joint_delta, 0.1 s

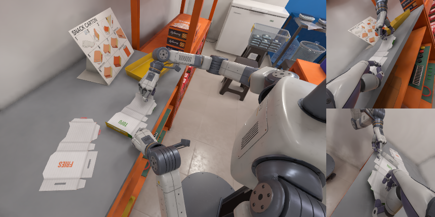R joints 65 40 -61 88 102 -74 -51, 554 -120 25, 0 7 -100, -2 100 7, 31, tips 16 15 107, 16 78 108, 6 44 75, -10 40 66, -21 39 60. L joints 9 26 -22 137 26 -78 11, 446 101 -9, 22 -14 -97, -82 50 -26, 0, tips 33 -78 95, 28 -109 121, 6 -41 64, -10 -37 59, -22 -37 54. Torso joints 562. Base. Camera 282 397 579, 24 -65 -72, -88 -45 11

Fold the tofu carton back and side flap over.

R530483506505503480538499t500501499i500500500m500500500r500500499l499500499 L505500494490501485499500t500500500i499515505m500500500r500500500l500500500 B500500500
